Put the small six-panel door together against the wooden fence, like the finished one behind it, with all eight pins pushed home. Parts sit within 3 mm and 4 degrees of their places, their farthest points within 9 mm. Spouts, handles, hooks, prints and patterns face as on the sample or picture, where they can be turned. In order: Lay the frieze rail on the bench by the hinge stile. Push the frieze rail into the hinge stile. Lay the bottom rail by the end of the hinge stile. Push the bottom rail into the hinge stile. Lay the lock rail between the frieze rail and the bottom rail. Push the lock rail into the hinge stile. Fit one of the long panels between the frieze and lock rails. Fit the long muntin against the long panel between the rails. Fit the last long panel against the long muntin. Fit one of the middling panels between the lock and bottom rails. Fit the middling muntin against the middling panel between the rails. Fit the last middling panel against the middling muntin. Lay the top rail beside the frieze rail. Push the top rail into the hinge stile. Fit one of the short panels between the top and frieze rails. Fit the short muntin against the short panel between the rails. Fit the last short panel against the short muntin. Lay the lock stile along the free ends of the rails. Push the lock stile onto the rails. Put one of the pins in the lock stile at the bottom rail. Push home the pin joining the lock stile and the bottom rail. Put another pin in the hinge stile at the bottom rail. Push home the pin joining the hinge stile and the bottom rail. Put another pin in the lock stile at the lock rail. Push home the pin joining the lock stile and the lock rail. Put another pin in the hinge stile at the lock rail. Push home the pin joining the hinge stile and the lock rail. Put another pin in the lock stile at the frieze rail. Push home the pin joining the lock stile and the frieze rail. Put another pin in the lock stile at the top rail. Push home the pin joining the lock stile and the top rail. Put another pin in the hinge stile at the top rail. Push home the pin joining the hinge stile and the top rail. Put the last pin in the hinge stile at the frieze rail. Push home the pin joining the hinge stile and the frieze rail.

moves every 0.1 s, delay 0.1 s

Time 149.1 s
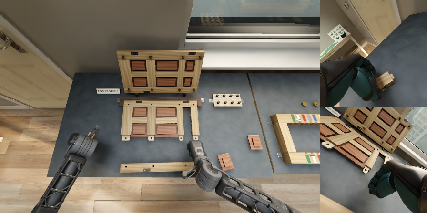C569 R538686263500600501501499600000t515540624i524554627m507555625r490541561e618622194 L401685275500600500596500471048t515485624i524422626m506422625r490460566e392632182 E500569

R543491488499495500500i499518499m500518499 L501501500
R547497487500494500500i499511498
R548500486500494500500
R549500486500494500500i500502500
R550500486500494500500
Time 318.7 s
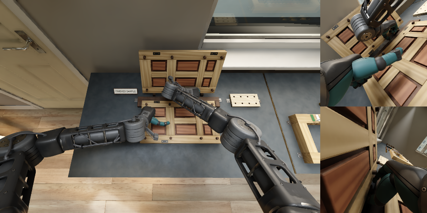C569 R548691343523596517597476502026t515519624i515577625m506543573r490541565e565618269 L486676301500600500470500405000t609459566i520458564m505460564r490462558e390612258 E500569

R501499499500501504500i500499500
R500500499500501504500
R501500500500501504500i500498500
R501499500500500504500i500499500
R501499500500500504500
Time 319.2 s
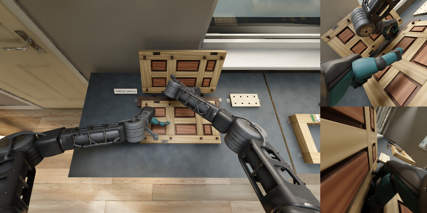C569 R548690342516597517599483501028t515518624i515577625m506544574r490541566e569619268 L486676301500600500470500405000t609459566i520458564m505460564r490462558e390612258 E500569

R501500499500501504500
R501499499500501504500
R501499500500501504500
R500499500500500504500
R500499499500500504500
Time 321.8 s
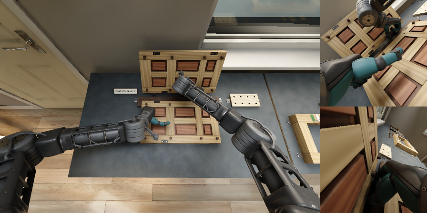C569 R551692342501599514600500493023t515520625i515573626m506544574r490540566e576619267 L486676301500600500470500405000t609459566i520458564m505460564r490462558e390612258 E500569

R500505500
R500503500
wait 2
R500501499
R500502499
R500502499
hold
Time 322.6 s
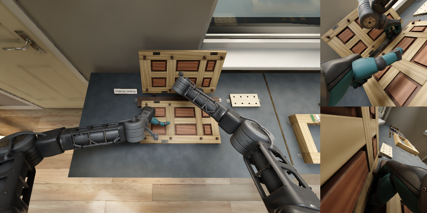C569 R551694342500599514600500494023t515520625i515573626m506544574r490540566e575619267 L486676301500600500470500405000t609459566i520458564m505460564r490462558e390612258 E500569

hold
R499501499
R499500499t501500500
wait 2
Rt500506500i500495500
R499500499
R498500499t500505500i500494500
R497500500t500505500i500494500
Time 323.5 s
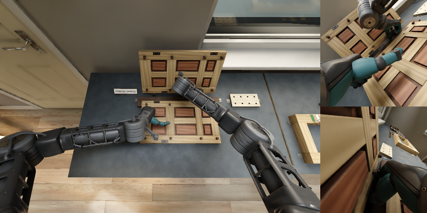C569 R551694342500599514600500494016t515525625i515570626m506544574r490540566e575619267 L486676301500600500470500405000t609459566i520458564m505460564r490462558e390612258 E500569

Rt500505500i500494500
R498500500t500505500i500494500
Rt500505500i500494500
R498500500t499505500i500493500
Rt500501499i500497499
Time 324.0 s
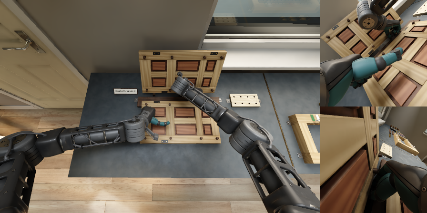C569 R550694342500599514600500494006t515532625i516562626m506544574r490540566e574619267 L486676301500600500470500405000t609459566i520458564m505460564r490462558e390612258 E500569

R498500499t500505498i501494498m500500499r500500499
R498501499t501508497i501492497m500500497r500500497
Rt501506499i501495499
R499500500m500500497r500500497
Rt500505499m500500497r500500497
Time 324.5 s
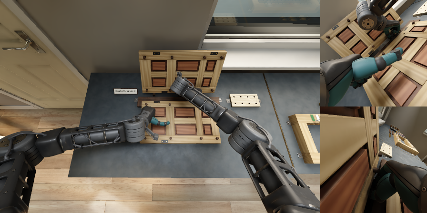C569 R549694342501599514600500494005t515532624i516561626m506544571r490540563e573619267 L486676301500600500470500405000t609459566i520458564m505460564r490462558e390612258 E500569

Rm500500497
hold
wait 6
R500499500
R500497500
R500496500
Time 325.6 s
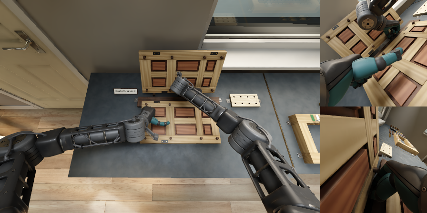C569 R549694342500599514600500494005t515532625i516561626m506544568r490540561e573619267 L486676301500600500470500405000t609459566i520458564m505460564r490462558e390612258 E500569

R500496500
hold
hold
hold
R501499500499500504500
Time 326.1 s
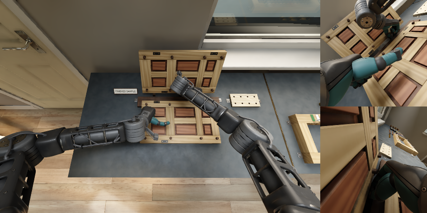C569 R549692342500599514600500494005t515532625i516561626m506544568r490540561e574619267 L486676301500600500470500405000t609459566i520458564m505460564r490462558e390612258 E500569

R502497500499500508500
R503496500500500509500t501504499r500501500
R502497500500500508500
R501497500500500509500
R501497500500500509500
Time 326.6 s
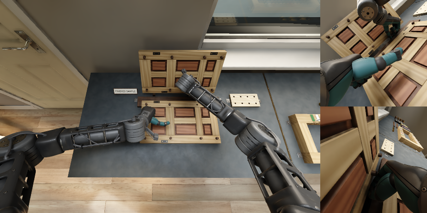C569 R549691342487598514599514493005t516532625i516560626m506544568r490541561e579619265 L486676301500600500470500405000t609459566i520458564m505460564r490462558e390612258 E500569

R502497499500500509500
R501497499499500508500e512498497
R501497500500500505500
R501496500
R500497498
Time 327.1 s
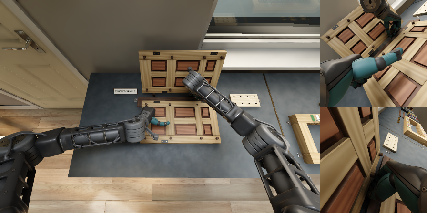C569 R549689342475596514596526493005t516532625i516560626m506544568r490541561e585619263 L486676301500600500470500405000t609459566i520458564m505460564r490462558e390612258 E500569

R499497498
R500498498
R500498497
R500499495
R500499495
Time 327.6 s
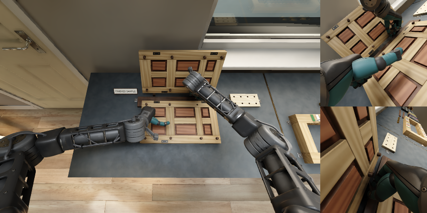C569 R549687341475596514596526493005t516532625i516560626m506544568r490541561e587619262 L486676301500600500470500405000t609459566i520458564m505460564r490462558e390612258 E500569

R500499495
R500498495
R500498494
R500496493
R501493492
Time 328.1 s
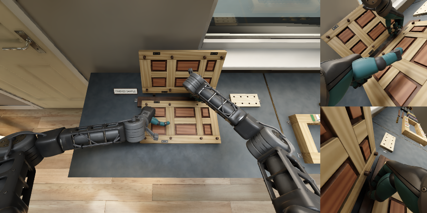C569 R549686338475596514596526493005t516532625i516560626m506544568r490541561e589620261 L486676301500600500470500405000t609459566i520458564m505460564r490462558e390612258 E500569

R501490492
R500488492
R500488493499500500500
R500493495
hold
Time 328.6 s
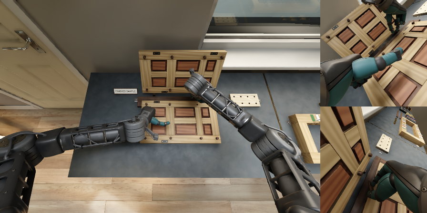C569 R549681334475596514596526493005t516532625i516560626m506544568r490541561e592620259 L486676301500600500470500405000t609459566i520458564m505460564r490462558e390612258 E500569

hold
hold
R501494493
R504490485
R510491479500501498500
R514494476500502496500e518497489
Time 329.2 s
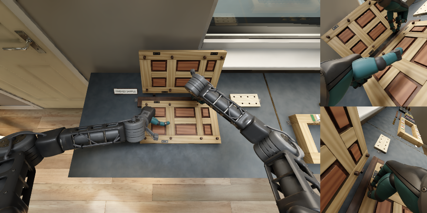C569 R550678330475596514596526493005t516532625i516560626m506544568r490541561e595620257 L486676301500600500470500405000t609459566i520458564m505460564r490462558e390612258 E500569

R516496474500503495500
R518499473499503494500
R518500473499504493500
R518500473499504493500t502505498i500496498
R518500473499503494500
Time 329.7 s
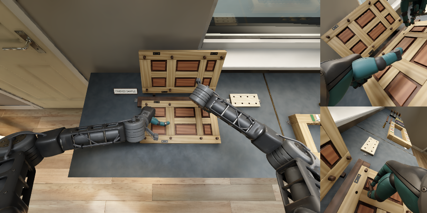C569 R559677317485598514598517488005t516532625i516560626m506544568r490541561e604619250 L486676301500600500470500405000t609459566i520458564m505460564r490462558e390612258 E500569

R519500473499503494500
R519500473500504493500e515495487
R518500474500504493500t499504499e516490492
R516500477499503495500e516485497
R513499482499502496500e513485500
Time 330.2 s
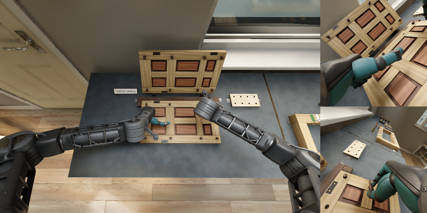C569 R569677302498599514598505482005t517532624i516561625m506544568r490541561e612617242 L486676301500600500470500405000t609459566i520458564m505460564r490462558e390612258 E500569

R507499491e507491501
R502500497499501499500e502497501
hold
hold
hold
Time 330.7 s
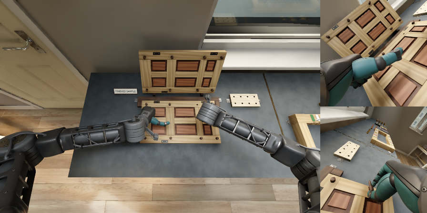C569 R572676297502599513598501479005t516532624i516561625m506544568r490541561e616613242 L486676301500600500470500405000t609459566i520458564m505460564r490462558e390612258 E500569

hold
B500496500
B499484500
B499468500
B500454500
R505499501 B500449500
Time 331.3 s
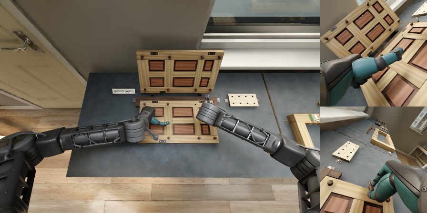C569 R572677297502599513598501479005t516532624i516561625m506544568r490541561e616613243 L485676301500600500470500405000t609459566i520458564m505460564r490462558e390612258 E500569

B500453500
B500464500
B500481500
hold
hold
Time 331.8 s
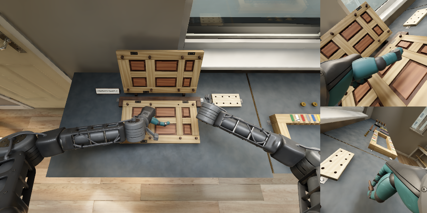C569 R573676297502599513598500479005t516532624i516561625m506544568r490541561e615613243 L486676301501600500470500404000t609459566i520458564m505460564r490462558e389612258 E500569

hold
hold
hold
hold
R499502500
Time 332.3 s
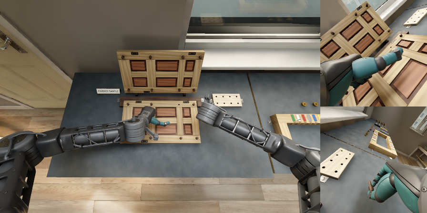C569 R572676297502599513598501479005t516532624i516561625m506544568r490541561e616613242 L486676301500600500470500405000t609459566i520458564m505460564r490462558e389612258 E500569

R500509498
R499518496
R498523495
R498523496
R499519497500500499500
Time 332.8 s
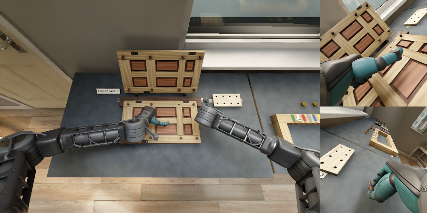C569 R572683296502599513598501479005t516532624i516561625m506544568r490541561e614615242 L486676301500600500470500405000t609459566i520458564m505460564r490462558e390612258 E500569

R499516498t499504499
R499512499
R500509500
hold
hold
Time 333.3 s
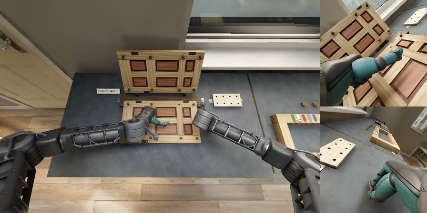C569 R571691295503599513598500479005t515532624i516561625m506544568r490541561e612618241 L486676301500600500470500405000t609459566i520458564m505460564r490462558e390612258 E500569

R500500500
hold
hold
R500502500
R500504500
R500505500
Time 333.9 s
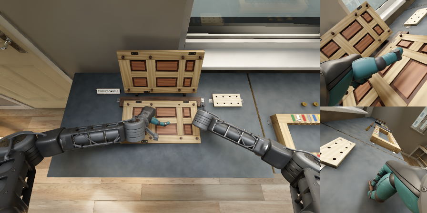C569 R572692295503599513598500479005t515532624i516561625m506544568r490541561e612618241 L486676301500600500470500405000t609459566i520458564m505460564r490462558e390612258 E500569

R500504500
R500503500
hold
hold
hold
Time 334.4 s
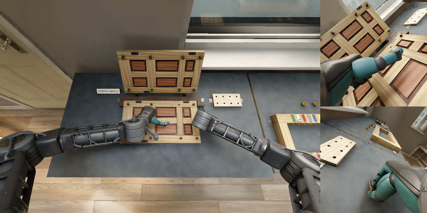C569 R572694295503599513598500479005t515532624i516561625m506544568r490541561e611619241 L486676301500600500470500405000t609459566i520458564m505460564r490462558e390612258 E500569

R500501500
R500502500
hold
hold
R500501500t500502500i500497500
R500500500t501500500i500499500
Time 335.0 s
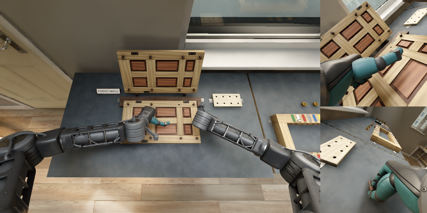C569 R572694295503599513598500479005t515532624i515561625m506544568r490541561e611619241 L486676301500600500470500405000t609459566i520458564m505460564r490462558e390612258 E500569

Rt500498500i500502500
Rt500496500i500504500
Rt500496500i500504500
hold
R500496500t500497500e502496503
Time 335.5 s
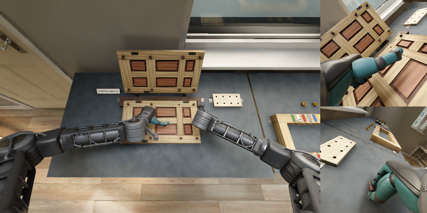C569 R572694295503599513598500479011t515528624i516564626m506544568r490541561e611619241 L486676301500600500470500405000t609459566i520458564m505460564r490462558e390612258 E500569

R500492500
R500489500t500499500i500502500m500500502r500500502
R500488499m500499503r500499503
R500484500m500499504r500499504
R500481500m500500502
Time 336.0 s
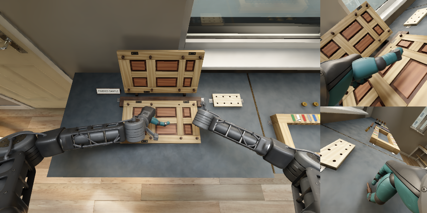C569 R572689295503599513598500479014t515526624i516567626m506543571r490541563e613617241 L486676301500600500470500405000t609459566i520458564m505460564r490462558e390612258 E500569

R501481500i499500500m500500502r500500502
R500485500m500501502
R500492500
hold
hold
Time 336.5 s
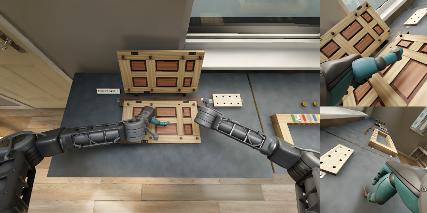C569 R572681295503599513598500479014t515526624i515567626m506544574r490540566e615615241 L486676301500600500470500405000t609459566i520458564m505460564r490462558e390612258 E500569

R500500500
Rt500496501i500506501
Rt500485503i500518502
Rt500472501i500530500
Rt500468498i500530497
Rt501477496i501519496
hold
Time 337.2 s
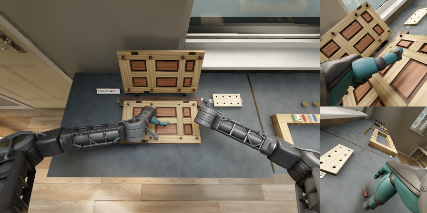C569 R572681295503599513598500479056t515500626i515597626m506544574r490540566e615615241 L486676301500600500470500405000t609459566i520458564m505460564r490462558e390612258 E500569

Rt500496499
hold
hold
R500500500499495500500t500516501i499488501
R501500501498490500500
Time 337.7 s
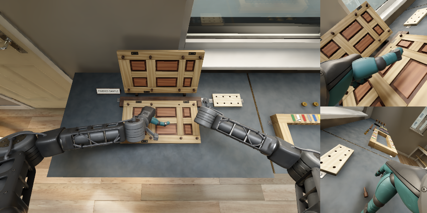C569 R572681295503599513598500479071t515488623i516603625m506544574r490540566e615615241 L486676301500600500470500405000t609459566i520458564m505460564r490462558e390612258 E500569

R502500501498486500500t500513498i500489498
R502500501498484499500t500508493i500491490
R502500501498482499500t501511485i501488482e509488499
R501500501498481499500t501510485i501490485
R502500501498481499500t501511489i502490492
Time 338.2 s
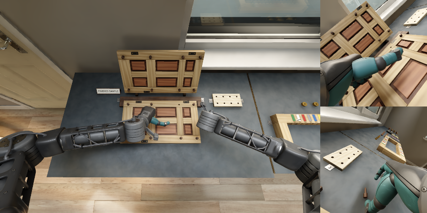C569 R572681295501600510600498505037t516510617i515581616m506544574r490540566e618611241 L486676301500600500470500405000t609459566i520458564m505460564r490462558e390612258 E500569

R501500501498481500500t500511495i501490498
R502500502498481500500t500508499i500495500
R502500501497481499500t500502500i500495500
R502500501497481498500
R501500501497481497500t500499500
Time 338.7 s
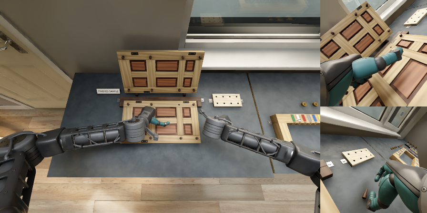C569 R573681296500600505592498540018t516524607i517569608m506544574r490540566e623606238 L486676301500600500470500405000t609459566i520458564m505460564r490462558e390612258 E500569

R501500501498481497500t501503500i500499500
R501500502498481496500t501504500
R501500501497482495500t500501499i500498499e505491500
R500500501497482494500t500503498i501494498m500500498r500500498
R500500502497482494500t500501500i500499500m500499500r500500501
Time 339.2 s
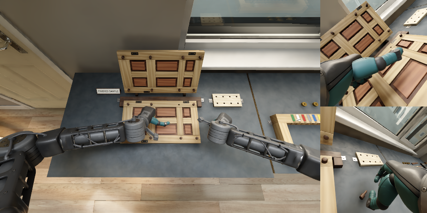C569 R574681296506600501572495569014t517526606i517567608m506544574r490540566e627601236 L486676301500600500470500405000t609459566i520458564m505460564r490462558e390612258 E500569

R500500501497482493500t500504499i500497499m500500499r500500499
R501500501498483492500t500500501i499503501m500500501r500500501
R500500501498483491500m500500501
R500501500498484491500
R499501500498484490500
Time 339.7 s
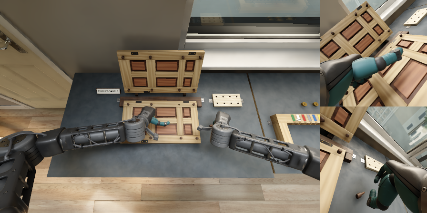C569 R575681297520598500544491589011t517528606i517566607m506543574r490540566e628599236 L486676301500600500470500405000t609459566i520458564m505460564r490462558e390612258 E500569

R500501500498484490500
R499500501498484489500
R500500500498484489500e499497504
R499501500498485489500
R500501500499486489500
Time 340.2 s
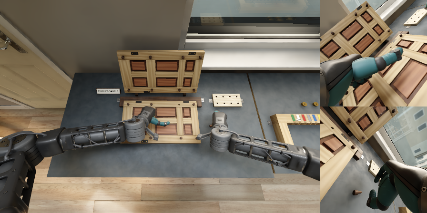C569 R575681297538592505513489599012t517528606i517566608m506543574r490540566e628598237 L486676301500600500470500405000t609459566i520458564m505460564r490462558e390612258 E500569

R500501500499486489500
R500502499499486489500
R500502500499487490500
R500502500499488490500
R501502500499488490500
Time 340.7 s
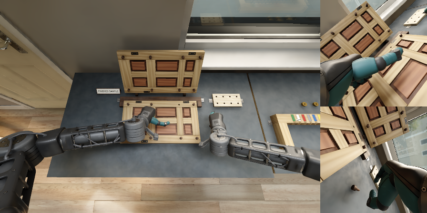C569 R576682297554583515485492599012t517528606i517566608m506543574r490540566e628598237 L486676301500600500470500405000t609459566i520458564m505460564r490462558e390612258 E500569

R501503499499488491500
R501504500499489492500
R500505500499490493500
R500506500499491493500
R500510500499494495500
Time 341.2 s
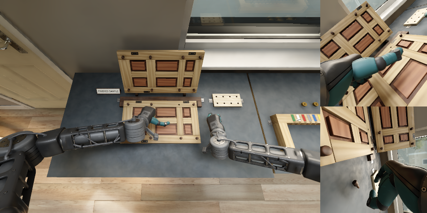C569 R576683298562574526464498593012t517528606i517566608m506543574r490540566e628598237 L486676301500600500470500405000t609459566i520458564m505460564r490462558e390612258 E500569

R500513499500497497500e497503505
R500509500500498499500
hold
hold
hold
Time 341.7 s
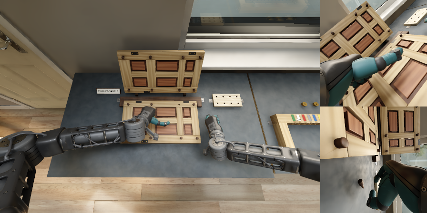C569 R576687298564571530458500591012t517528606i517566608m506543574r490540566e627599239 L486676301500600500470500405000t609459566i520458564m505460564r490462558e390612258 E500569

R496507497
R494514495500499500500
R494516496
R496514498
R498513499
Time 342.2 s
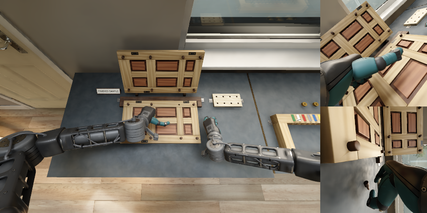C569 R574692297564571530457500590012t517528606i517566608m506543574r490540566e625602240 L486676301500600500470500404000t609459566i520458564m505460564r490462558e390612258 E500569

R499511499
R500510500
R500509500
hold
hold
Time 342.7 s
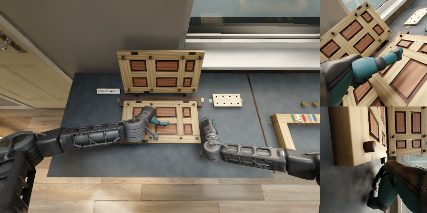C569 R574697297564571530457500590012t516528606i518566607m506543574r490540566e623605240 L486676301500600500470500405000t609459566i520458564m505460564r490462558e390612258 E500569

R500505498t502499501
Ri500502502
Rt502504501i500497502
R500503498
R500501498i500496501
Rt501503500i500495500
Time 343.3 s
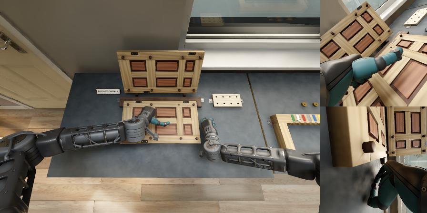C569 R574697297563571531457500590008t517530606i518564608m506543574r490540566e623605240 L486676301500600500470500405000t609459566i520458564m505460564r490462558e390612258 E500569

Ri501495500
Rt501502500i501495500
Rt501497500i501495500
Ri500495500
Rt500501499i500499499
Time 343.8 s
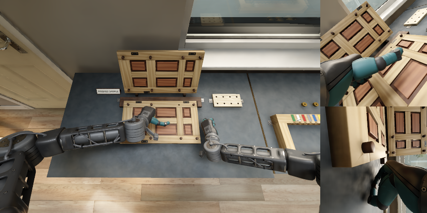C569 R574697297564571530457500590005t517531606i518559608m506543574r490540566e623605240 L486676301500600500470500405000t609459566i520458564m505460564r490462558e390612258 E500569

Rt500505498i500498498m500500497r500500497
hold
Rt501503499m500500497r500500497
Rm500500497r500500497
Rm500500497
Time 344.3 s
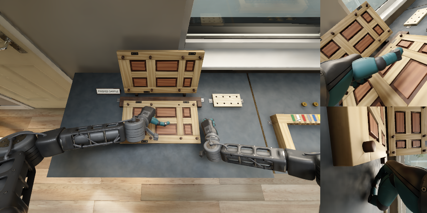C569 R574697297564571530457500590002t518534605i518559607m507543571r490540562e623605240 L486676301500600500470500405000t609459566i520458564m505460564r490462558e390612258 E500569

Rm500500497r500500497
Ri500496499m500500497r500501497
R500501499
R500498499500500500500t500501500m500501498
R500495499m500501498r500501499
